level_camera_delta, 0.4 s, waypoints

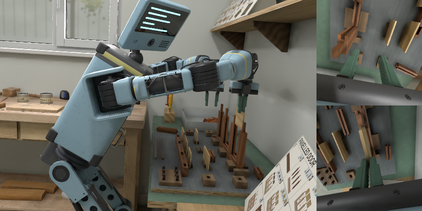R 370 228 1226, 0 100 0, 100 0 0, 5. L 308 269 1576, 0 100 0, -100 0 0, 40. Base. Camera 504, 1 18 98, 100 -6 0

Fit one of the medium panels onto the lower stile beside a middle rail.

R500593500500500500495 L500500500 B500500500
